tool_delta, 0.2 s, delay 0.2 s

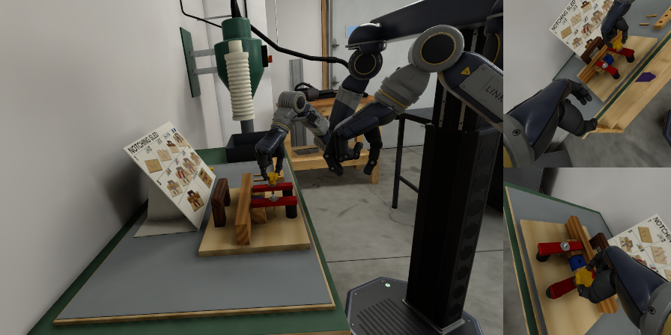R 30 294 750, -5 100 -1, -76 -5 -64, 20, tips 15 23 124, 15 70 125, 6 45 63, -10 43 56, -22 41 51. L 188 202 503, 0 100 0, 94 0 -34, 38, tips 15 -20 124, 24 -73 125, 7 -73 125, -10 -40 66, -21 -39 60. Base. Camera 417, -4 33 94, 99 11 0

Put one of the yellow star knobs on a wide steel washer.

R499501500501497578503t500498500i501503500m500500500r500500500l501500500 L500500500500500500501t500500500i500500500r500500500l501500499
